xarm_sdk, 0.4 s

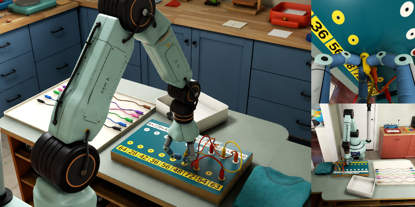R 385 -64 859, 0 0 -100, 51 -86 1, 13, tips 0 -14 133, 12 8 132, -13 7 133. Base. Camera -538 -620 1669, 71 51 -49, 57 -82 -2
arm.set_servo_cartesian([384.9, -63.6, 859.3, 179.7, -0.1, 30.8])
arm.set_gripper_position(77)
arm.move_thumb(0.0, -13.8, 132.9)
arm.move_index(12.1, 8.3, 132.0)
arm.move_middle(-12.9, 7.3, 132.5)
base.move(0.0, 0.0, 0.0)

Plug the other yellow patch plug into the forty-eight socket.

arm.set_servo_cartesian([384.6, -63.1, 857.0, 179.8, 0.0, 30.8])
arm.set_gripper_position(0)
arm.move_thumb(0.0, -13.0, 132.5)
arm.move_index(5.8, 7.8, 130.5)
arm.move_middle(-4.9, 4.3, 129.5)
